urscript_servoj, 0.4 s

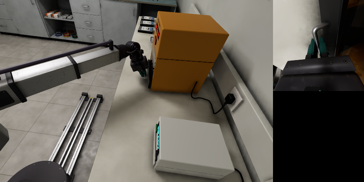R joints 45 191 191 -16 -71 -48, 613 -627 895, 5 -42 -91, 10 -90 42, 10. Torso joints 592. Camera -90 -631 1441, 70 4 -71, 12 -99 7
servoj([0.7823, 0.191, 0.191, -0.2806, -1.2400, -0.8449])
rq_move(228)
set_torso([0.592])

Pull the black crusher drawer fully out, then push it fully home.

servoj([0.7836, 0.192, 0.192, -0.2804, -1.2395, -0.8471])
rq_move(185)
